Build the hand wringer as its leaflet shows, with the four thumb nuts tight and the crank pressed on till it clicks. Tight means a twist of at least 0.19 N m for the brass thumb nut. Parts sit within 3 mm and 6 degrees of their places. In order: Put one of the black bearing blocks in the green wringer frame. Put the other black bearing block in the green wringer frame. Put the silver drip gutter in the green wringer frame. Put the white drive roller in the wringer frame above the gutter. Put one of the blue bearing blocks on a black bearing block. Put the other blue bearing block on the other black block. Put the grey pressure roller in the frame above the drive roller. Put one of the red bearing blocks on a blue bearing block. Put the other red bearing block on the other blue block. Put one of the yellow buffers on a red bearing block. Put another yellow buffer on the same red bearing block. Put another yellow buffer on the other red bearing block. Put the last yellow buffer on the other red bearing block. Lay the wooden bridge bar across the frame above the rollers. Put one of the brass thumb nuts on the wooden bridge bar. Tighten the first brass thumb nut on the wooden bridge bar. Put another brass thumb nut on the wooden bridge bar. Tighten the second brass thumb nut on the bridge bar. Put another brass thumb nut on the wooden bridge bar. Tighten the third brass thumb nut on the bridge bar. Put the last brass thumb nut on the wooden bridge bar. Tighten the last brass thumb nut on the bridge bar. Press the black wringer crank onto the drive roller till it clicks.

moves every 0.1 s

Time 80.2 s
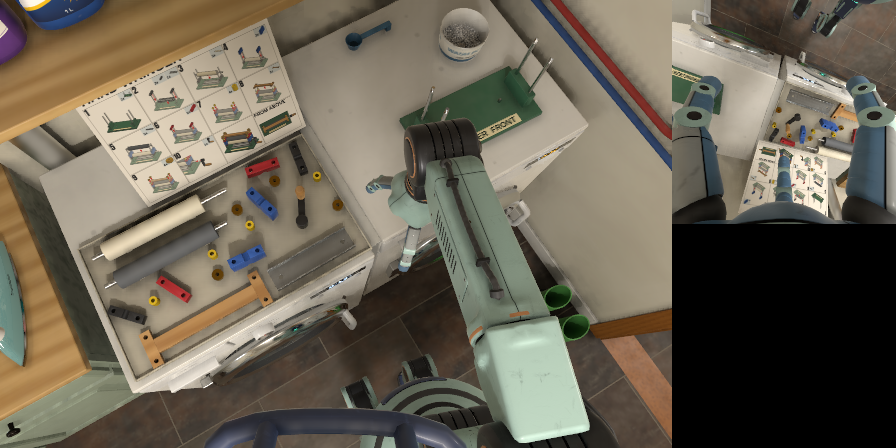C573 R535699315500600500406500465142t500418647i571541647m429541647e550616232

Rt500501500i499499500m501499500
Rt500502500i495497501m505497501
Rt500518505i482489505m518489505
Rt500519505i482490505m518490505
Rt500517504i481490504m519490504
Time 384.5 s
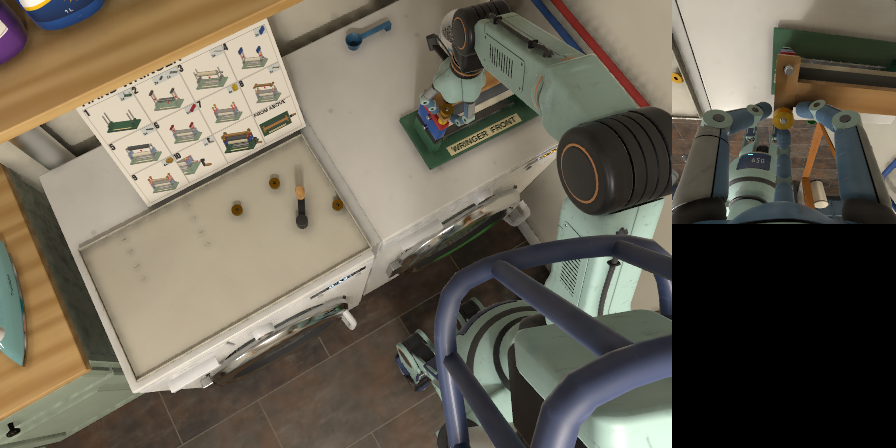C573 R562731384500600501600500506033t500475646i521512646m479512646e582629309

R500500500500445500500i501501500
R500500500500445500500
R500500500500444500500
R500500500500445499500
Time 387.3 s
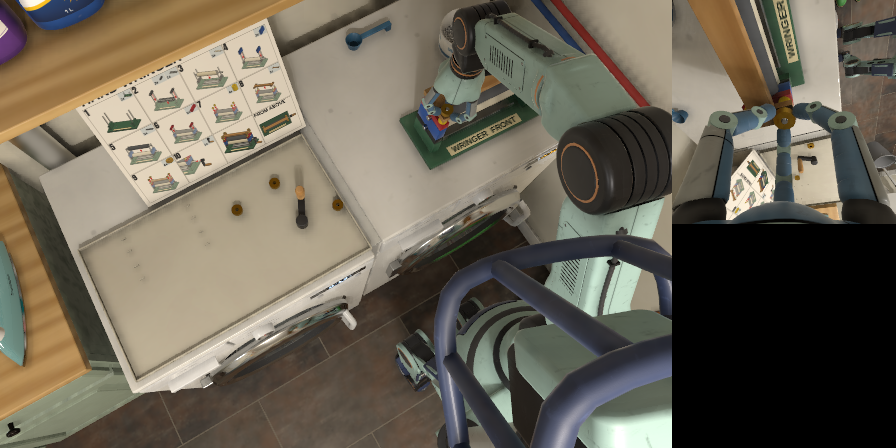C573 R562732384500600501469500405023t500481646i518510646m482510646e582629309

Rt500519491i476486485m524486486
Rt500524486i469482477m531482478
hold
Rt500522487m529484479
Rm530485479
Ri471482478
Rm530486479
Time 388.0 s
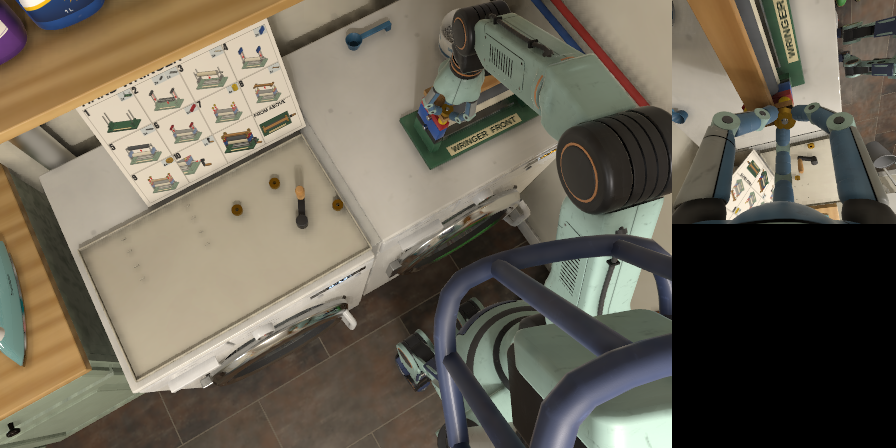C573 R562732384500600500468500405018t500484645i515509645m484508645e582629309

hold
hold
hold
hold
R500499500500512500500
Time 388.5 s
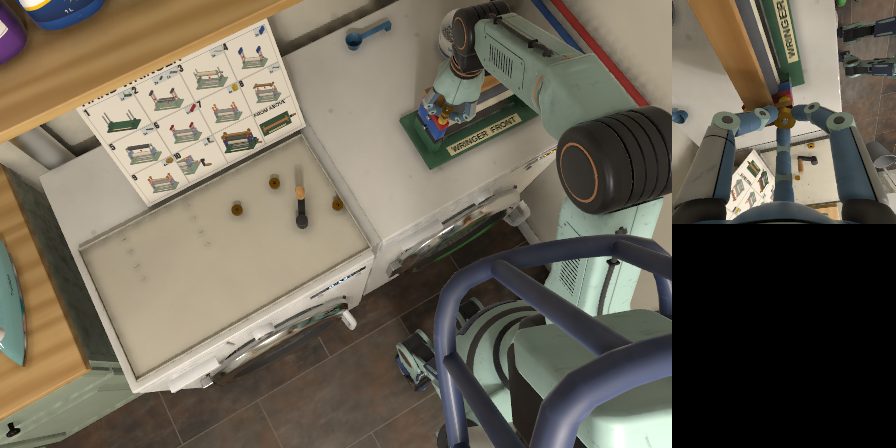C573 R562732384500600500466500406018t500484645i515509645m485508645e582629309

R500499500500534500500
R501499500500549500500
R501499500500554500500
R501499500500556500500
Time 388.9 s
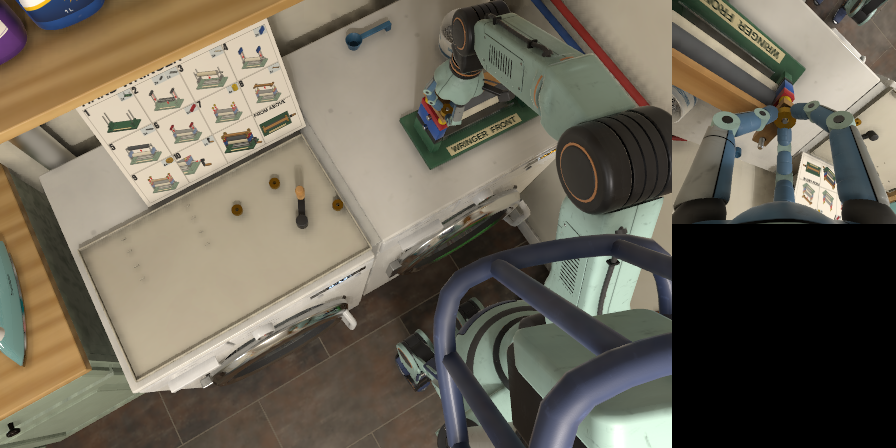C573 R562732385500600501412500452018t500484645i517507646m486509645e582629309

R500499500500555500500
R500499499500556500500
R500499499500556501500
R500499499500556501500i468486478m527484480
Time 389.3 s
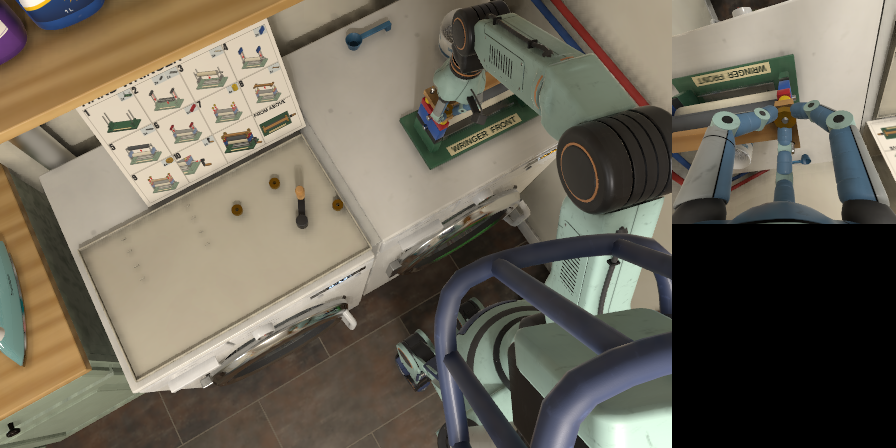C573 R562732384500600501402500522018t500484645i517507646m486509645e582629309

R500499500500556501500
R499499500499556500500
R499499500500556500500
R499499500500555500500
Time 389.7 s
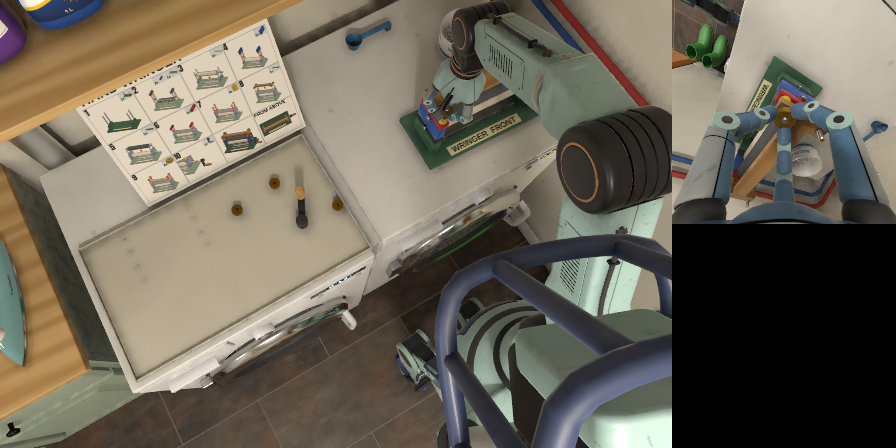C573 R562732384500600500461500592018t500484645i517508646m486508645e582629310

R499499500500556501500
R499499501500556501500
R499499501500555500500
R499499501500555500500
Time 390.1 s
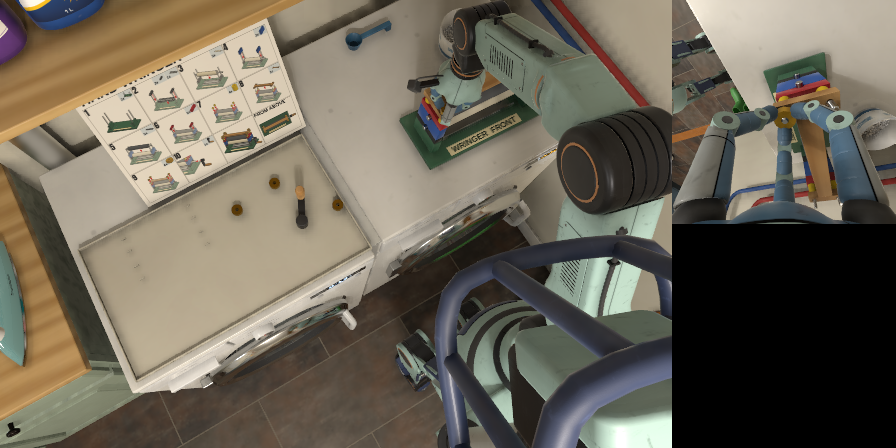C573 R562732384500600500541500591018t500484645i517507646m486509645e582629310

R499499502501556500500m526483480
R499498502501544500500
R499498502500521500500i467487478
hold
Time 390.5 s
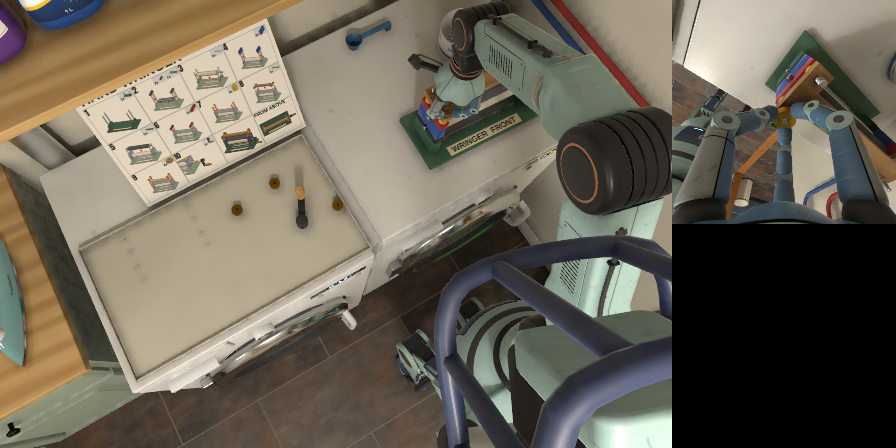C573 R562732384500600500580500560018t500484645i517507646m486509645e582629310

hold
R500499502501516500500
R500499502501531500500
R500498502500537500500t501522487i467488477m525482480
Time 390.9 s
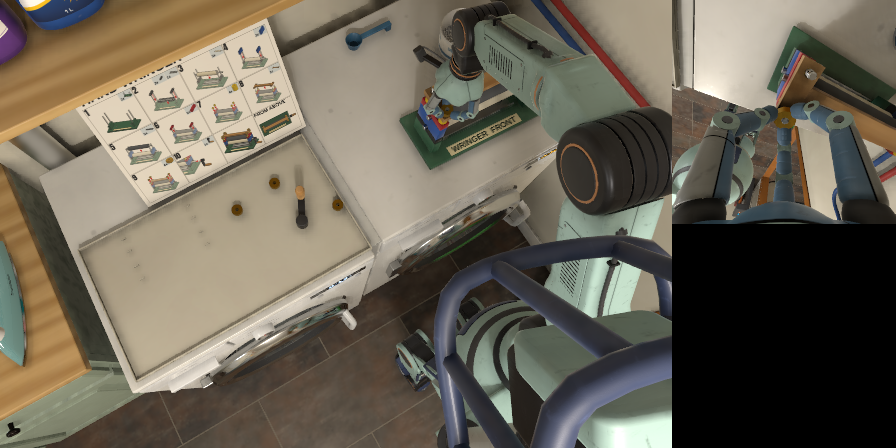C573 R562732384500600500591500540018t500484645i517507646m486509645e582629309

R500498502500535500500
R500499502501523500500
hold
hold
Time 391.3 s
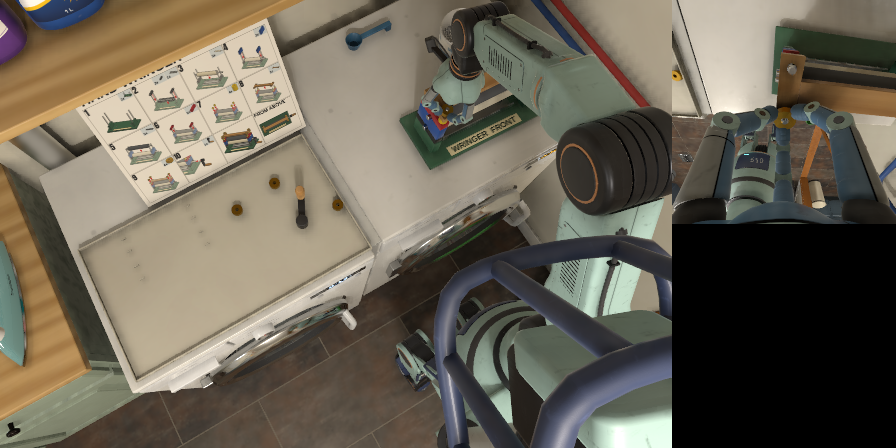C573 R561732384500600501600500508017t500484645i516508646m485507645e582629309

R501498502500500500500
hold
R501499502500502500500
R501499502500514500500t501522487m528484479
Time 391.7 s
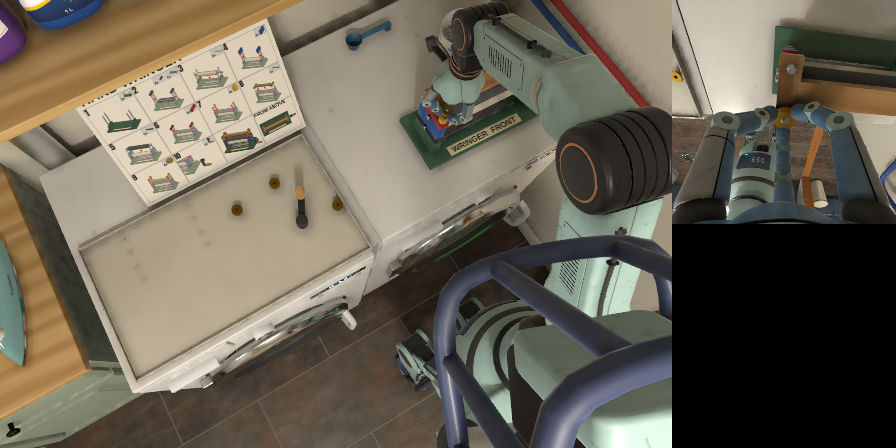C573 R562732384500600500600500506017t500484645i516508645m485507645e582629310

R501498502500528500500
R501498502501534500500
R501498503501533500500t501522487m524481480
R502499502500521500500t501522487i464491477m523478480
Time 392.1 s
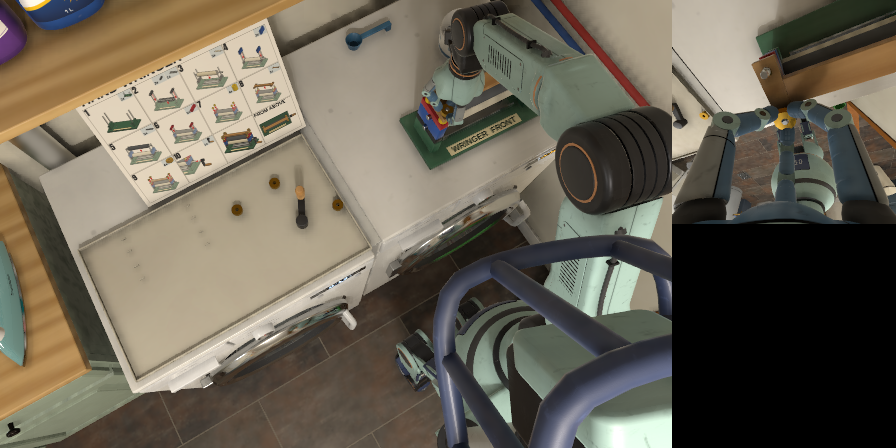C573 R561732384500600500591500459017t500484645i516502645m488513645e582629309

R501499501500508500500t501519489i468496481m521477481
R501498500t501520488i468497481m522475480
Rt501521487i467497479m523474478
Rt501521488i466498480m523473478
Rt501521488
Rt501511495i481498491m515487491
Rt500500499i500499500m501500500
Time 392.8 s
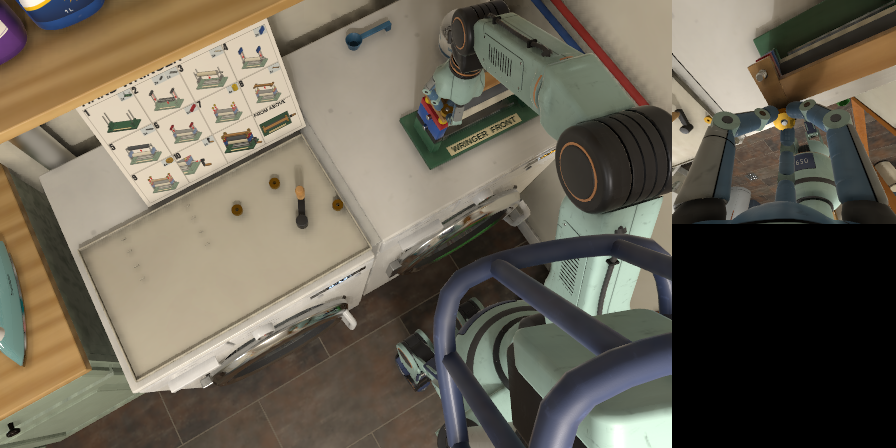C573 R562732384500600500590500457018t500484645i516502645m487513646e582629310

Rt500498500i502501500m498501500
Rt500496500i503503500m496501500
Rt500497500i503503500m496501500
Ri502502500
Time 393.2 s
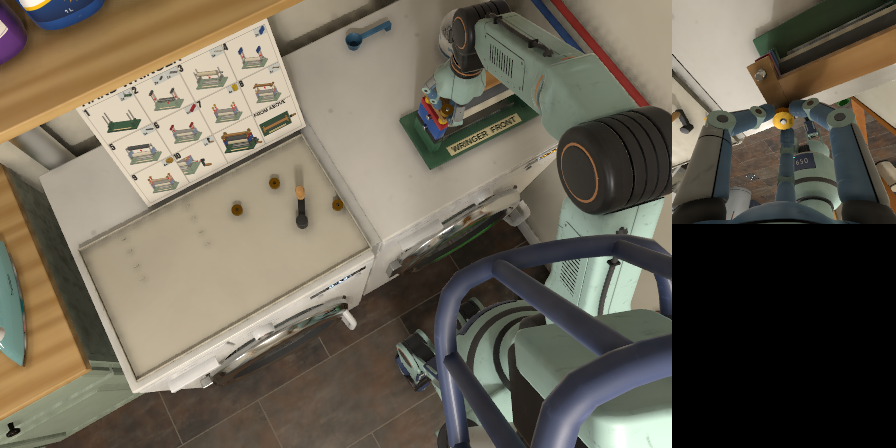C573 R562731384500600501590500457026t500479645i520504645m483515646e582629309

Rt500498500i502504500m497500500
Rt500497501i502505501m497499501
Rt500497501i502506501m497498500
Rt500497501i501505501m497499501
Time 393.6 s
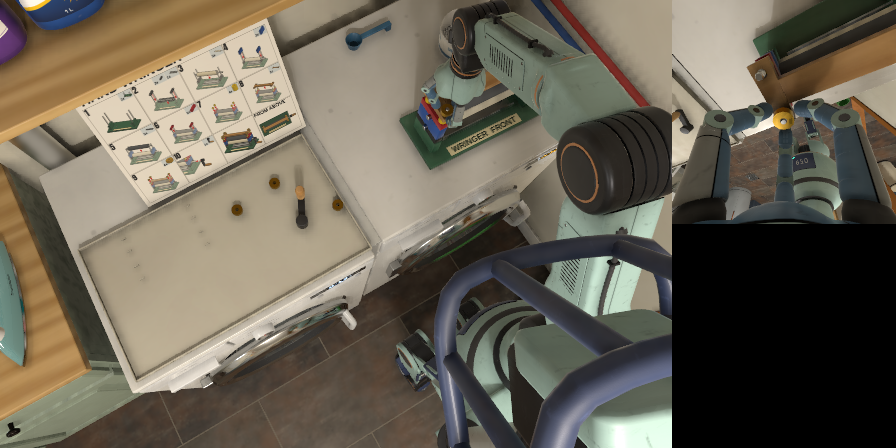C573 R562732384500600501590500457031t500477646i522509646m480514646e582629309

Rm498499500
hold
R500500500500491500500m499500500
R500500500500474500500
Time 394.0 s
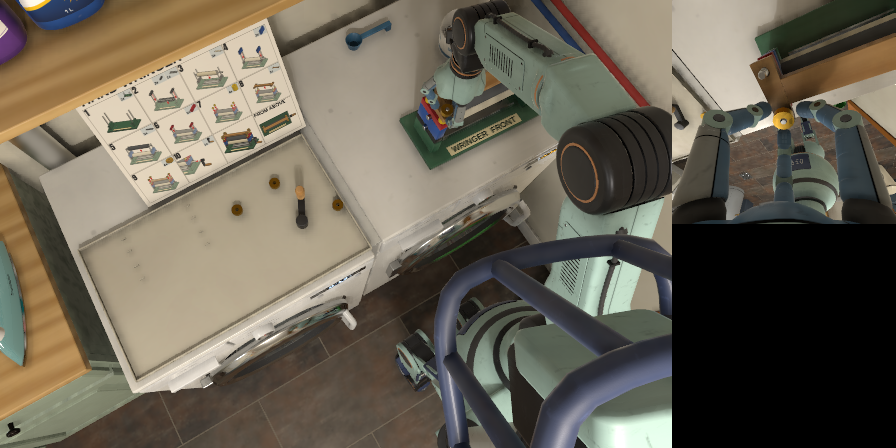C573 R562732384500600500594500467033t500475646i522512646m479513646e582629309

R500500500500463500500
R500500500500459500500
R500500500500458500500
R500500500500459500500
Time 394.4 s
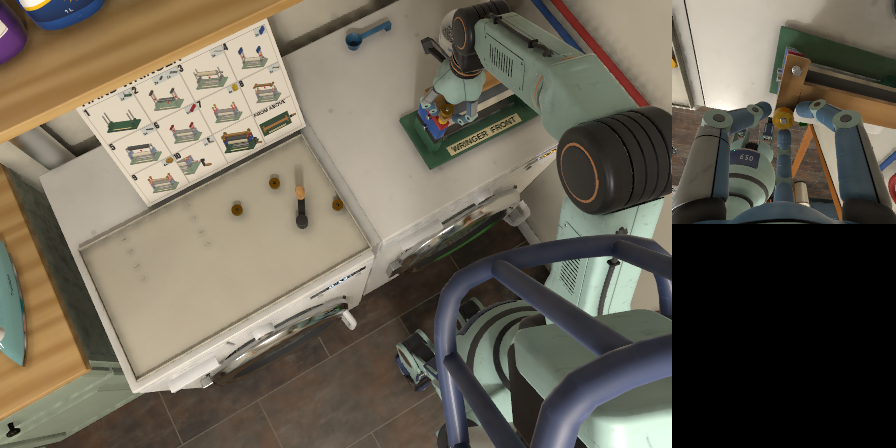C573 R562732384500600500596500527034t500475646i522512646m478513646e582629309

R500500500500458500500
R500500500500458500500
R500500500500467500500
R500500500500485500500
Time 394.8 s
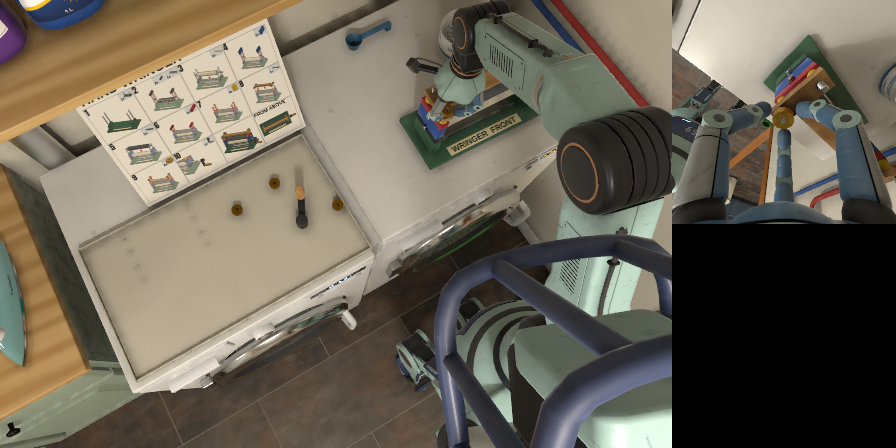C573 R562732384500600500570500572034t500475646i522512646m478513646e582629309

hold
hold
Rt500506500i495498500m505497500
Rt500503499i497499499m503498499
R500501500t500510496i487493494m513492494
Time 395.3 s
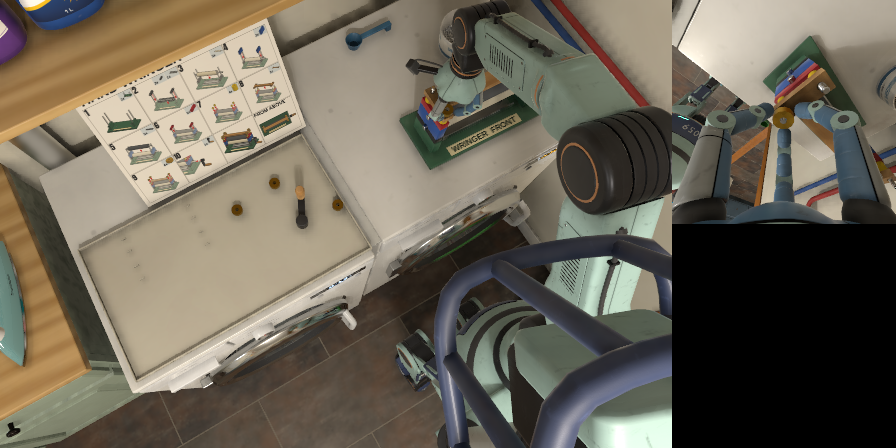C573 R562732384500600500569500572029t500478646i520511646m480512647e582629309

Rt500504500i496498500m504497500
Rt500497502i499499502m497501502
Rt500506498i493496497m508495496
Rt500516491i481489487m521488486
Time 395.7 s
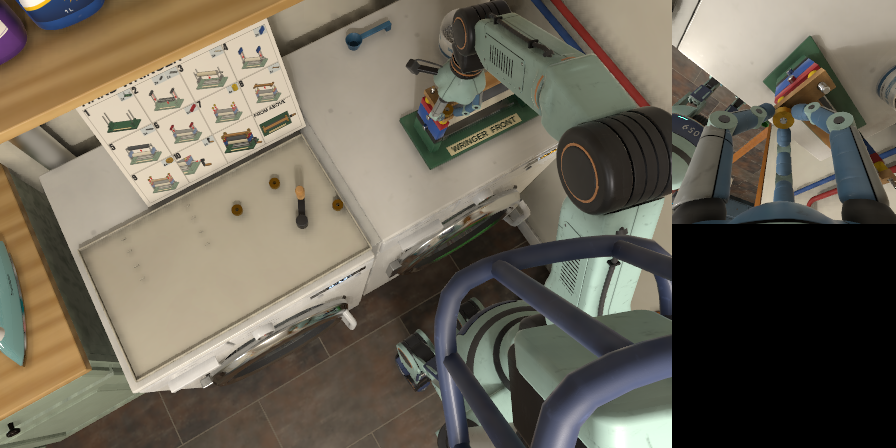C573 R562732384500600500569500572022t500480646i515509646m483510646e582629309

Rt500518490i479488485m523487485
Rt500515492i482489488m519490488
Rt500514493m519490489
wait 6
R499499500500503500500
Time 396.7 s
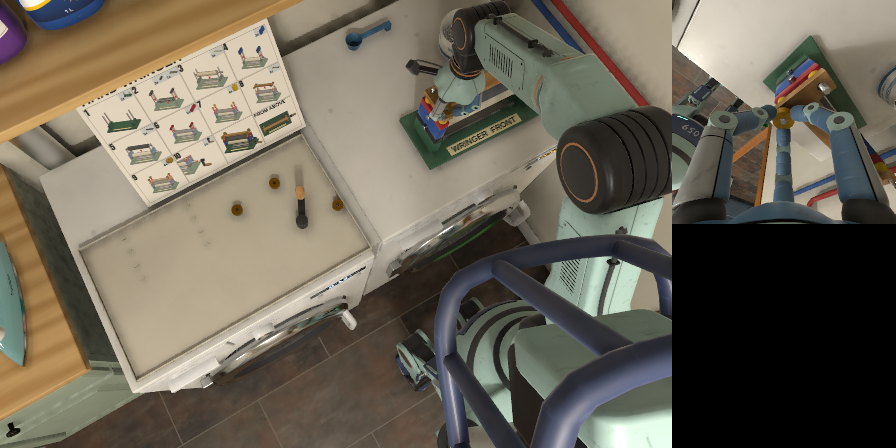C573 R562732384500600500569500572019t500482645i515508645m485508645e582629310

R499499500500519500500
R500499501500537500500t500515492i480489487m521490488
R500499501500545500500t500518490i477488484m523487485
R500499500500543500500t500515492i479493488m518486488
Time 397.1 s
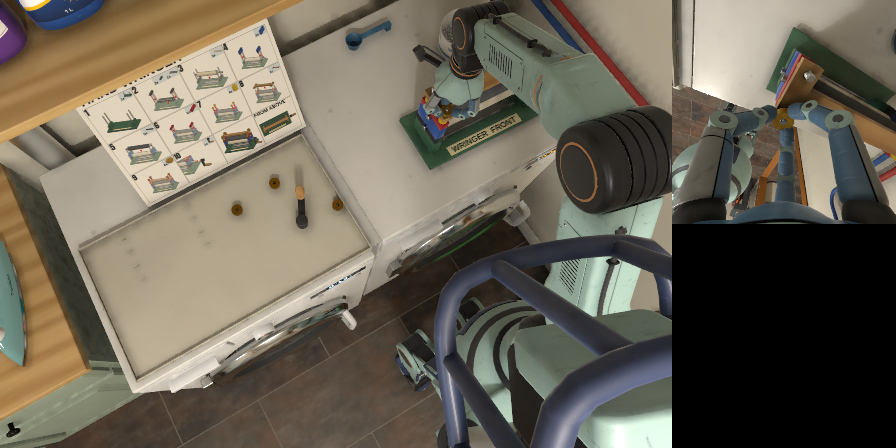C573 R562732384500600500591500542018t500482645i516505644m487512644e582629310

R500499500500527500500t500513493i479497489m515484489
Rt500514493i476500488m513480488
Rt500516492i473499486m515477486
Rt500519490i470498483m518475483
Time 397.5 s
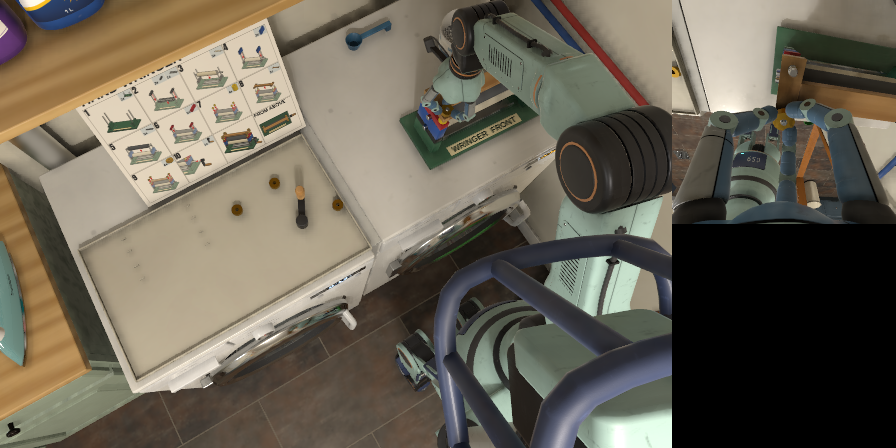C573 R562732384500600500599500512017t500483644i516502644m490514644e582629310

Rt500520489i469498482m519473481
Ri468499482
R501498500i468500482m518472481
Rt501520489i468501482m518471480
hold
Rt501520489i467502482m518470480
Rt501520489i467503482m518469479
hold
R501498500500511500500t501520488i467504481m517468479
R501498500500528500500t501520488i466505481
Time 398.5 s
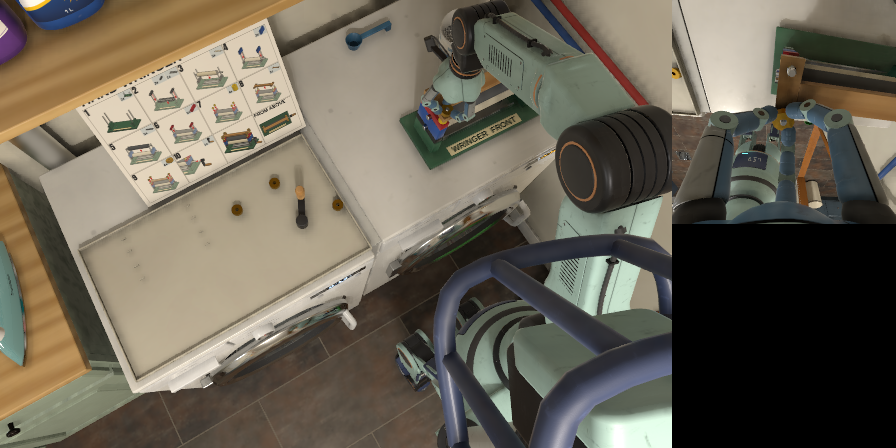C573 R562732385500600500600500506017t500483644i516502644m488513644e582629310

R501498499500529500500t501520489m517468479
R501498499500516500500t501520488i466506481m516467478
Rt502520488i466507481m516466478
Rt502520488
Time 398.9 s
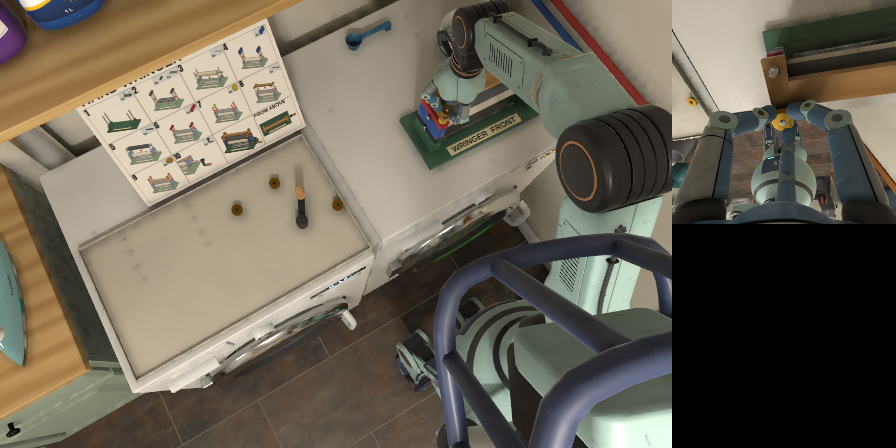C573 R562732385500600500598500481018t500482645i515503644m488513644e582629310

R500498499t502521488i466506482m516465478
Rt501512495i493492496m511484491
Rt500501500i523491511m504512502
Rt500495501i529496514m495524508
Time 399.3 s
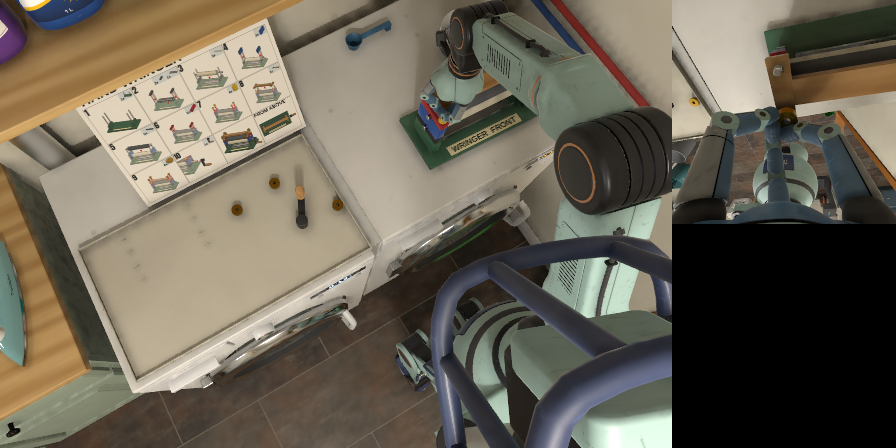C573 R561732384500600500598500480011t500485644i490509633m491490637e582629309

Rt500493501i524499509m494524507
Rt500492500i528501508m489521506
Rt500494501i527508508m488515504
Rt500495501i529510508m491506502
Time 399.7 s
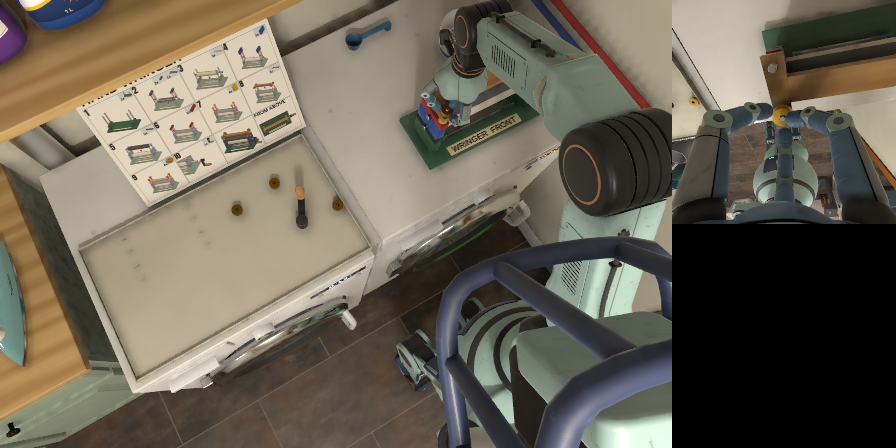C573 R562731384500600500598500479024t500476645i510507639m480514645e583628309

Ri529511509m496502501
R501504501500500500500t500497501i530511509m499499501
Ri503502502
Ri490498499
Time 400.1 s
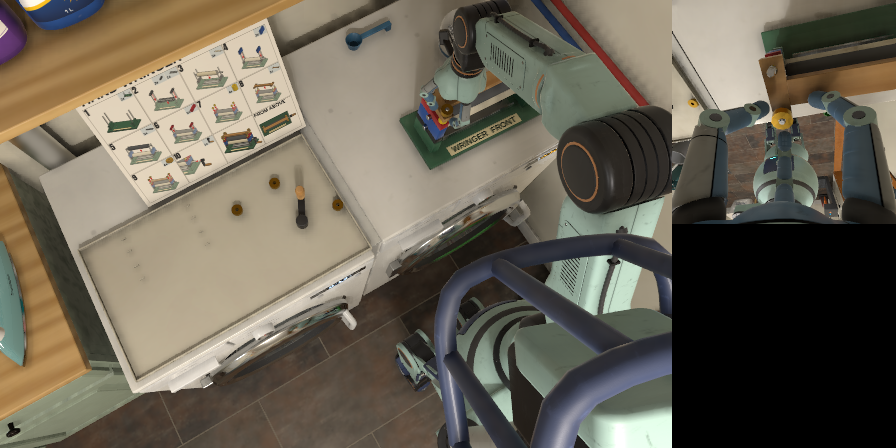C573 R562731385500600500598500479049t500473646i538517648m475516647e583629310

Ri487497498m500499500
R496494497500499500500
R490483493500498500500
R479480486500494500500
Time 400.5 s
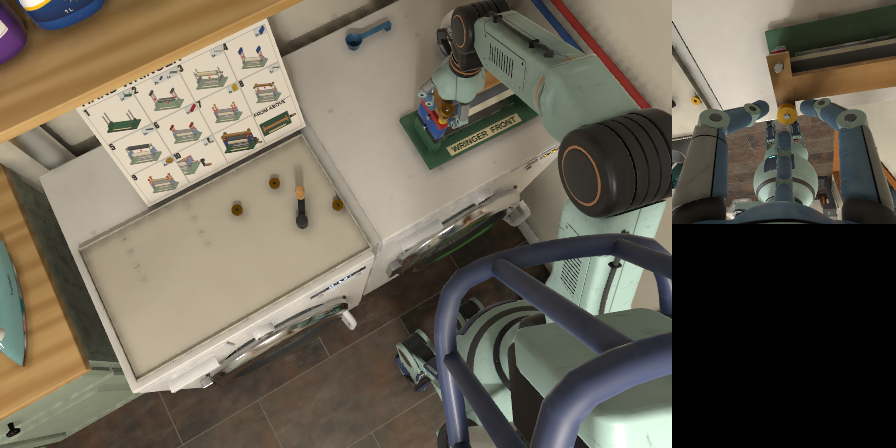C573 R560728383500600500598500480041t500472647i525515647m475515647e582628307

R466486478500489500500
R458495473500486500500
R457501472500485500500
R458507473500484500500
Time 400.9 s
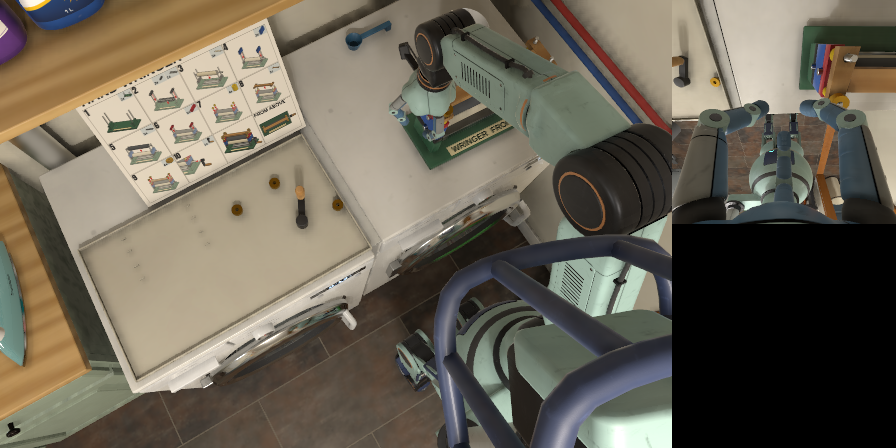C573 R543725372500600501600500500041t500472647i525515647m475515647e579625301

R459514474499484500500
R462522476499485501500
R465530478500485501500
R468534479500485501500
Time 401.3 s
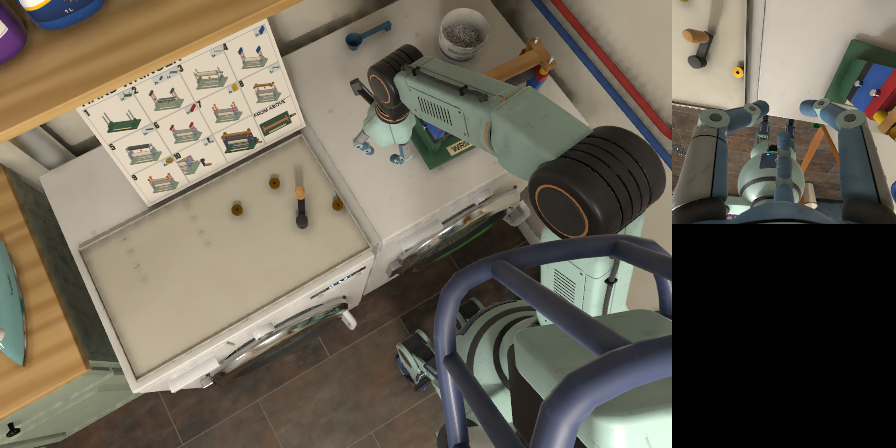C573 R527734362500600501597499523041t500472647i525515647m475515647e572627301

R470537480499485500500
R471538482500485500500
R471539482500485501500
R473536483500486501500
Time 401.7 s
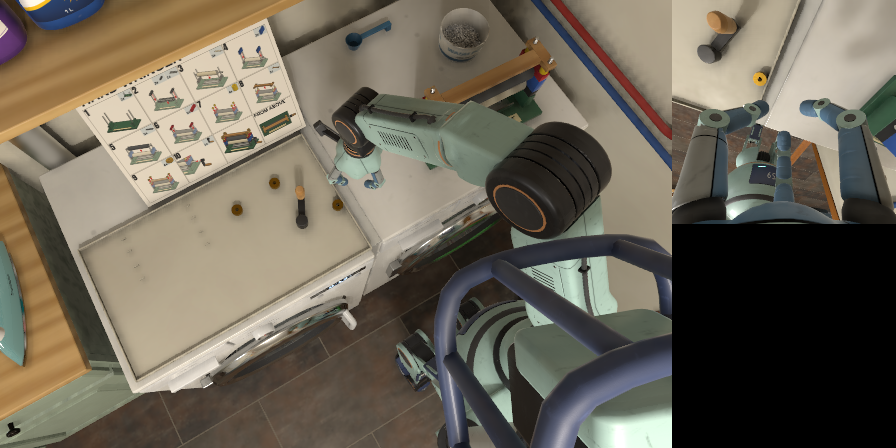C573 R514751353501600500590499545041t500472647i525515647m475515647e562633305

R477532486500487501500
R483527489500490501500
R489522493500494501500
R494515496
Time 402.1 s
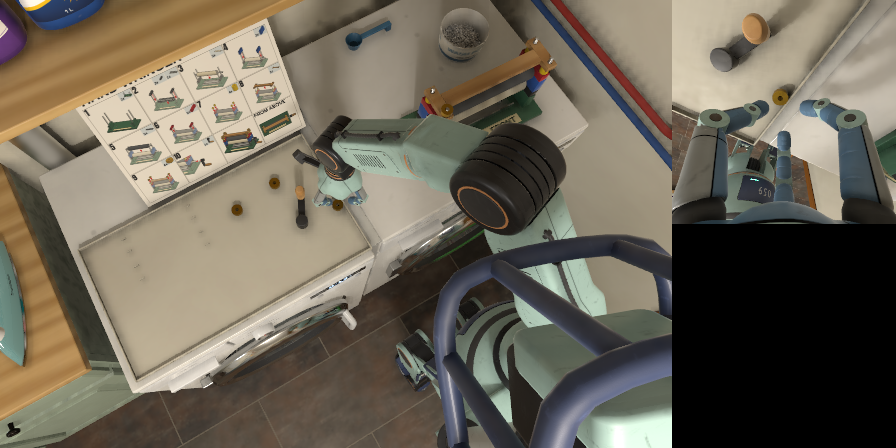C573 R506763348500600500582499557041t500472647i525515647m475515647e554639308

hold
hold
hold
hold
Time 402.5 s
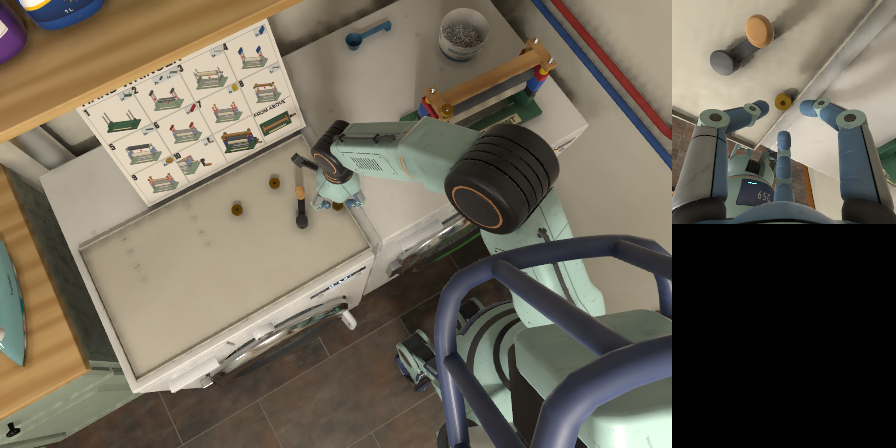C573 R505764348500600500582500558041t500472647i525515647m475515647e553640308

R500500500
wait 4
R500501500
hold
hold
hold
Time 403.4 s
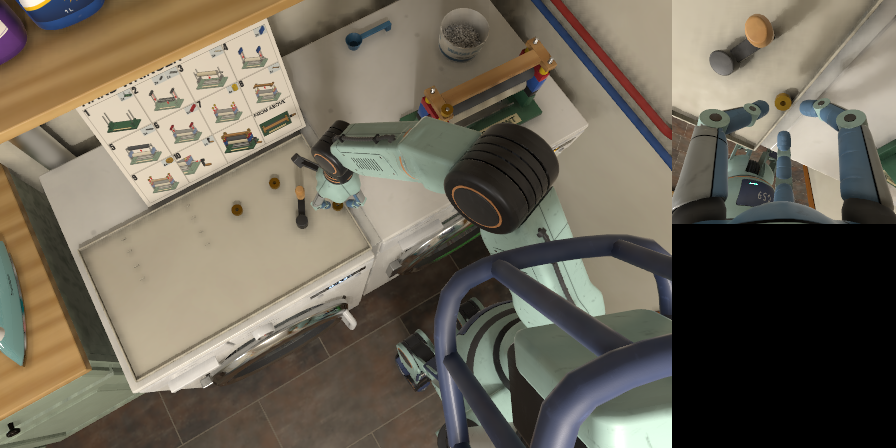C573 R505765348500600500582500558041t500472647i525515647m475515647e553640308

R495509498500499500500
R492517496
R494519496
R497517498
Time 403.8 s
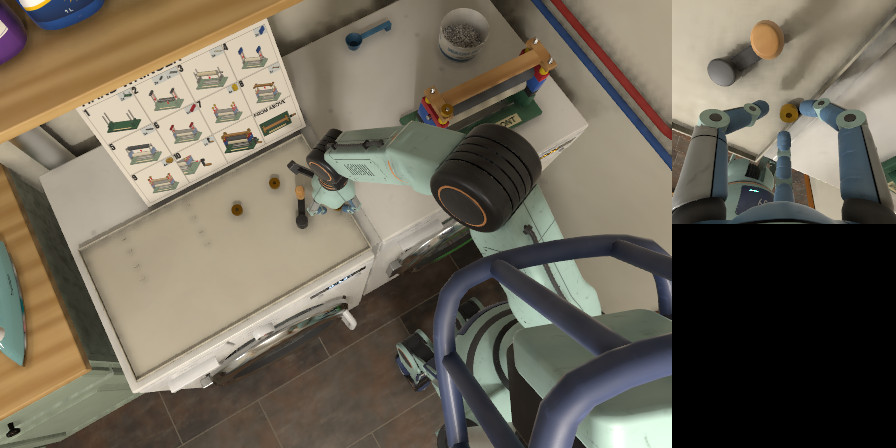C573 R503771347500600500581500558041t500472647i525515647m475515647e550643310

R499515499
R500511500
R500506500
R500502500
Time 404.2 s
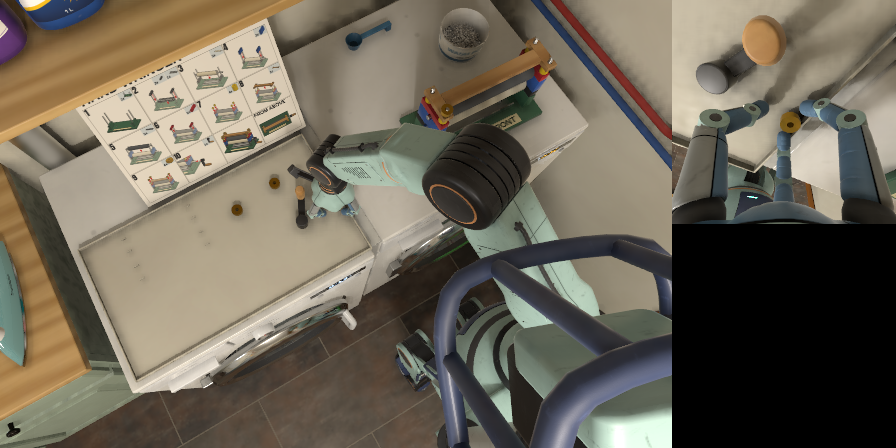C573 R503775346500600500581500558041t500472647i525515647m475514647e548646311

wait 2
Rt500506500i495497500m506497500
Rt500512500i490494500m511494500
Rt500512500i490494500m511494500
Rt500502499i497498499m503498499
